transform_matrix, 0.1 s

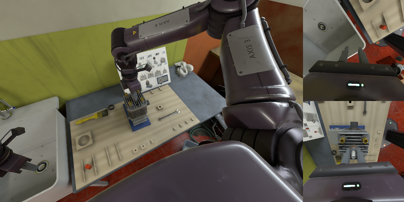R 509 -136 1048, 0 -1 -100, -100 -3 0, 20. L 417 365 972, -4 3 -100, -67 -75 0, 30. Base. Head -28 52. Camera 122 -34 1501, 54 -29 -79, -47 -88 0
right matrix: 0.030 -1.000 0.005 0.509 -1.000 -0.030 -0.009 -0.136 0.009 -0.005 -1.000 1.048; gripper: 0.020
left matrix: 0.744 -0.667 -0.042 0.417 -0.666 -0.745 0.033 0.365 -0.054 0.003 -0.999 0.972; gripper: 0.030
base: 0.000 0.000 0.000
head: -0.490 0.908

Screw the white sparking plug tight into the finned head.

right matrix: -0.428 -0.904 0.002 0.509 -0.904 0.428 -0.007 -0.136 0.005 -0.005 -1.000 1.048; gripper: 0.000
left matrix: 0.744 -0.667 -0.042 0.417 -0.666 -0.745 0.034 0.365 -0.054 0.003 -0.999 0.972
